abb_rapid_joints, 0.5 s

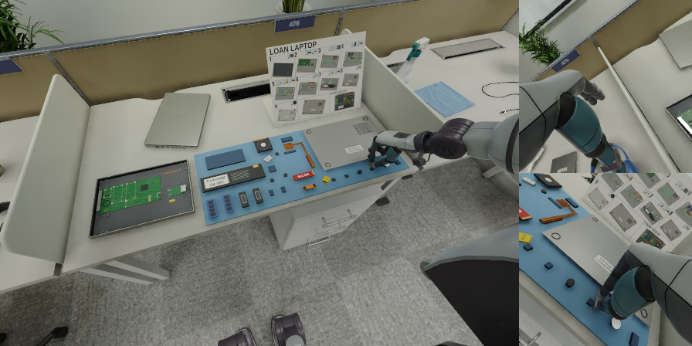R joints 66 94 -83 109 65 -14 17, 501 -567 782, 0 0 -100, 97 23 0, 0, tips 21 44 154, 25 69 155, 9 54 80. L joints 35 51 18 106 53 -89 2, 642 580 1023, 0 0 -100, -100 0 0, 119, tips 21 13 152, 30 -130 154, 6 -130 154. Torso joints 481. Base. Head -17 58. Camera 181 -19 1430, 51 -15 -85, -29 -96 0
T_ROB_R: MoveAbsJ [65.6,94.2,-83.3,108.7,65.2,-14.5,17.4], vmax, fine, tool0;
T_ROB_R: g_MoveTo 0.0;
T_ROB_R: Set_thumb [20.8,43.9,153.7];
T_ROB_R: Set_index [24.8,69.3,155.1];
T_ROB_R: Set_middle [8.9,54.3,80.5];
T_ROB_L: MoveAbsJ [34.8,50.5,17.6,106.4,52.6,-88.8,2.0], vmax, fine, tool0;
T_ROB_L: g_MoveTo 119.0;
T_ROB_L: Set_thumb [21.4,13.5,151.9];
T_ROB_L: Set_index [29.9,-129.6,153.6];
T_ROB_L: Set_middle [5.8,-130.1,154.5];
Set_torso [481.1];
Set_base [0.0,0.0,0.0];
Set_head [-16.6,57.8];

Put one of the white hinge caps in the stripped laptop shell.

T_ROB_R: MoveAbsJ [68.2,93.4,-81.6,115.3,51.9,-22.6,34.2], vmax, fine, tool0;
T_ROB_R: Set_thumb [23.1,57.7,149.4];
T_ROB_R: Set_index [26.6,57.1,150.7];
T_ROB_R: Set_middle [8.9,55.5,78.2];
T_ROB_L: MoveAbsJ [34.8,50.5,17.5,106.4,52.6,-88.7,2.0], vmax, fine, tool0;
